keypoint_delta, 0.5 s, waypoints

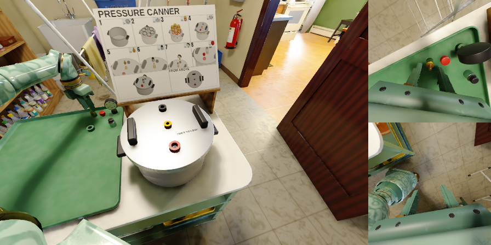R 437 279 34, 0 100 0, 100 0 9, 54. L -449 416 503, 1 100 0, 92 -1 -39, 39. Base. Head 21 46. Camera 475, 0 72 70, 100 0 0

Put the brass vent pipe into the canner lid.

R500500500 L502527501500500503499499502 B500500500
